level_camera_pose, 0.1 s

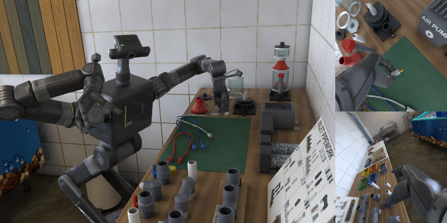R -224 363 950, 64 49 -59, -70 7 -71, 96, tips 15 -12 123, 21 106 124, 4 106 125, -13 107 122, -28 104 102. L 237 599 1543, -11 88 -46, -33 -47 -82, 8, tips 14 -35 124, 24 -58 126, 5 -58 125, -10 -42 56, -22 -41 51. Base. Camera 669, -2 35 94, 100 7 0
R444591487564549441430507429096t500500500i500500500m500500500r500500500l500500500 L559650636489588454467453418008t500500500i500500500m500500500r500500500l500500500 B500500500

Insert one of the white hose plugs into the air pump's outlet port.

R444591488 L561650642487585448481447418000t504474489i497515494m500512494l501501501
